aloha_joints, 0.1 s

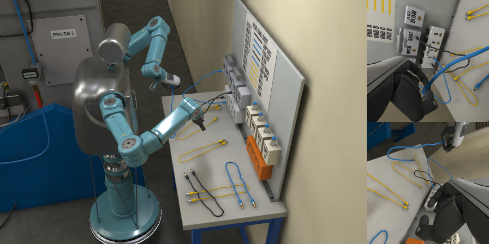R joints 101 80 -79 115 115 -62 -65, 455 -292 260, 47 0 -88, 0 100 0, 11, tips 17 28 107, 17 66 108, 7 43 74. L joints 131 2 -100 121 90 -107 98, 358 63 253, 3 57 -82, -100 5 0, 1, tips 17 -36 105, 20 -57 107, 7 -45 63. Torso joints 319. Base. Camera 207 -1519 1245, 10 79 -61, 99 -14 -2
[2.286, 0.036, -1.752, 2.119, 1.565, -1.870, 1.702, 0.01, 0.017, -0.036, 0.105, 0.020, -0.057, 0.107, 0.007, -0.045, 0.063, 1.765, 1.391, -1.373, 2.009, 2.003, -1.082, -1.142, 0.12, 0.017, 0.028, 0.107, 0.017, 0.066, 0.108, 0.007, 0.043, 0.074, 0.319, 0.000, 0.000, 0.000]

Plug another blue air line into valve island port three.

[2.402, 0.163, -1.677, 2.161, 1.533, -1.732, 1.388, 0.00, 0.020, -0.052, 0.097, 0.022, -0.040, 0.096, 0.007, -0.045, 0.063, 1.766, 1.387, -1.373, 2.003, 2.004, -1.086, -1.143, 0.12, 0.017, 0.028, 0.107, 0.017, 0.066, 0.108, 0.007, 0.043, 0.074, 0.318, 0.000, 0.000, 0.000]
